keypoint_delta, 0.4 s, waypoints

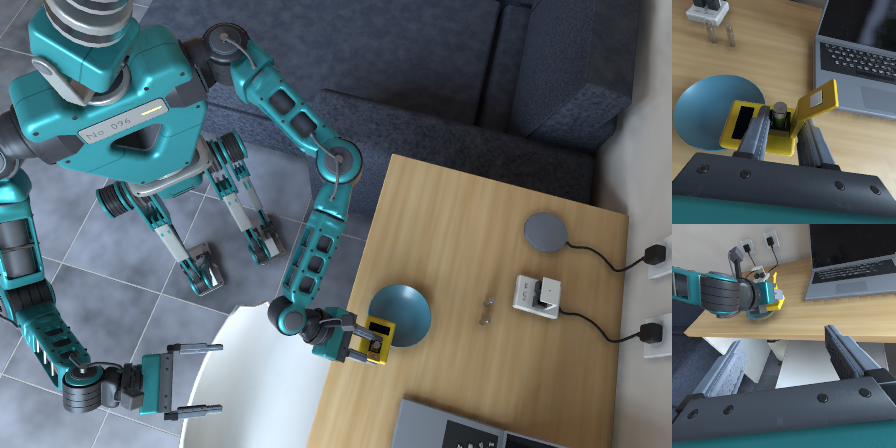R -219 850 25, 93 34 9, 5 12 -99, 94. L 73 944 84, 78 57 -24, -29 0 -96, 35. Camera 1047, 0 93 35, 100 0 0

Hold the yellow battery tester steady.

R551538462519535428454513432 L450526450503499512496499488
